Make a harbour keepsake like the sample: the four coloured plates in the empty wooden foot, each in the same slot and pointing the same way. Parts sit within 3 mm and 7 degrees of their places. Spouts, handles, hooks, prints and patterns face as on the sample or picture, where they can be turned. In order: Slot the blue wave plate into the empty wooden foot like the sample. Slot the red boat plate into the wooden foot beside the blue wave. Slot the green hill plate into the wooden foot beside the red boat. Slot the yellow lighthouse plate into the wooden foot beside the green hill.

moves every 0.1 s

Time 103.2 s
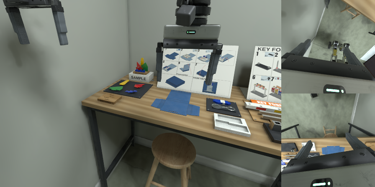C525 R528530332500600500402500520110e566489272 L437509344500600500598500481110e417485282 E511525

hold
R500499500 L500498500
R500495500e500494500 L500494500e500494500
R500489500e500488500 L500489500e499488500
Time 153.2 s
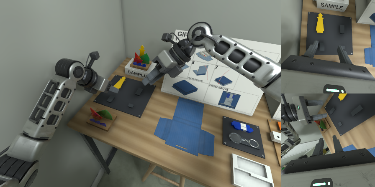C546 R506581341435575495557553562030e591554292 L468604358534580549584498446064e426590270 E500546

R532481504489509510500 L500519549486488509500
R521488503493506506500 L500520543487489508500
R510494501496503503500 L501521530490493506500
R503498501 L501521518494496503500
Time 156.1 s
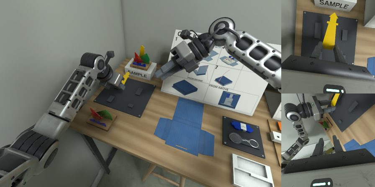C546 R517575342426567493556567549030e597554287 L476611368526588541586498450038e436584281 E500546

L525476457515513489500
L528478458517514488500
L530481461518515488500
L532484463519515487500
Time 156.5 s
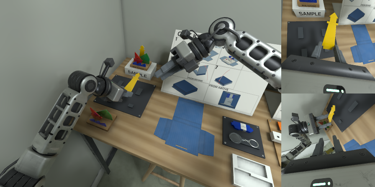C546 R517575342426567493556567549030e597554287 L489601348551567554573500431038e430595263 E500546

L531486466519514487500
L528487469518513488500
L521490476514510491500
L512494486508506494500
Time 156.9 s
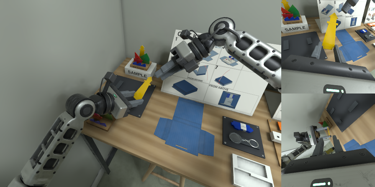C546 R517575342426567494556567549030e597554287 L499596336569545557561507421038e427599249 E500546

L505498494
L502500499501501499500
L501500500
hold
hold
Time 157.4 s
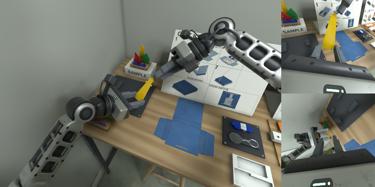C546 R517575342426567494556567549030e597554287 L500596336571542557560507420038e426599247 E500546

R496503500499500499496
R492506500499499498500
R486511500
R482515499499499499500
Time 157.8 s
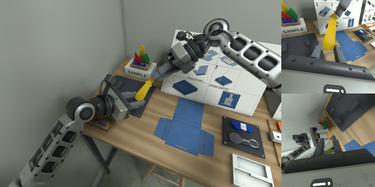C546 R513578342427568492557566549026e595554289 L500596336571542557560507420038e426599247 E500546

R480518498
R481518498
R487513498
R494506499500500500474
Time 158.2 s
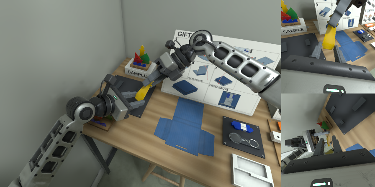C546 R506584341428569491557566548026e590557290 L500596336571542557560507420038e426599247 E500546

hold
hold
hold
L500500500500500500527
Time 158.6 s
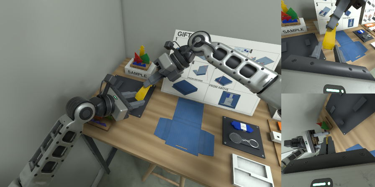C546 R505585341428569491557566549003e590557290 L500596336571542557560507420038e426599247 E500546

hold
hold
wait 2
R502498501 L497498497
R503496502 L492496493
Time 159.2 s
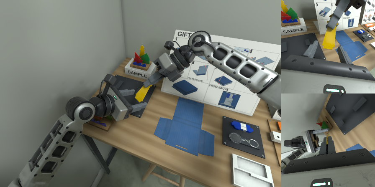C546 R506585341428569491557566548003e590557290 L499596335571542557560507420065e426599247 E500546

R501493504502498498500 L481492482500501499500
R496493504505496496500 L472491470501503498500e470494472
R482501500510492491500 L470498458501507495500e461488459
R468510496514489487500 L473507451502510493500e455480451
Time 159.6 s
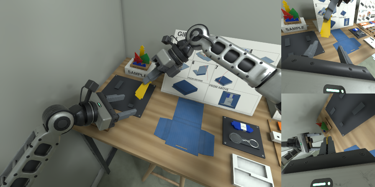C546 R503583342433574492558559557003e587554293 L489593323575540553556506417065e414597235 E500546

R457516494517486485500 L474513446502512492500e454472448
R454518492518485485500 L475516444502512492500e461467449
R454518490518485485500 L475517444501511494500e472467451
R454517489518485485500 L476516446501511497500e485471453
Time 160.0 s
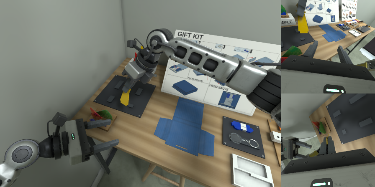C546 R484591339452588500553528580003e571551300 L478600300586530541542503409065e398583213 E500546

R456518490517486486500 L481513453501509498500e494478461
R460518491514488488500 L486511464500507499500e499484471
R471520494509492492500 L492507480500504499500e501491484
R483519498505495496500 L497503493e501497494
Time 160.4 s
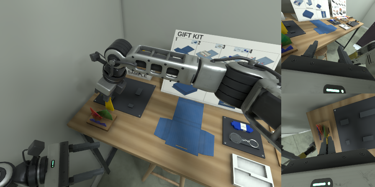C546 R468599335468594512540502592003e553548302 L472604284591528532533503405065e396576201 E500546

R493515500502498498500
R497509500 L500500500
R499503500
hold
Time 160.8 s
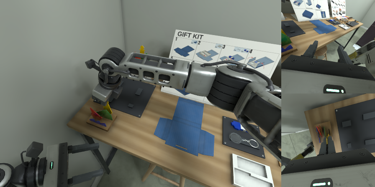C546 R465603335469594513538500592003e550550302 L472604284591528532532503405065e396576200 E500546

hold
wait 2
R498501501500500501500
R496503503
R493506505501500502500
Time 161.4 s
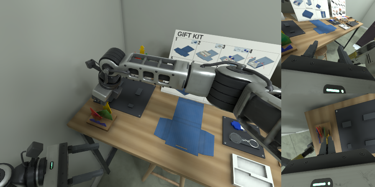C546 R465603336468594513538500592003e549550301 L472604284591528532532503405065e396576200 E500546

R490509506502500503500
R490511506502500503500
R491511505501500503500
R494510504
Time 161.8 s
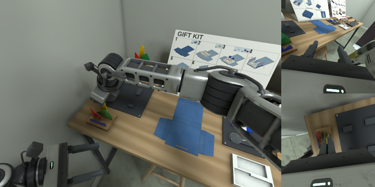C546 R461608338464592515538500592003e546553300 L472604284591528532532503405065e396576200 E500546

R498510502
R500510500
R500512500 L500501500
R500510500
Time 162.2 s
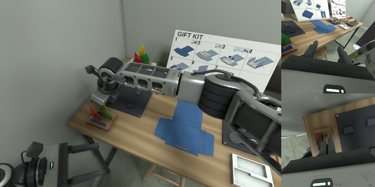C546 R460610339464592515538500592003e545554300 L472604284591528532532503405065e396576201 E500546

R501509500
hold
hold
hold
R501505500500500500500
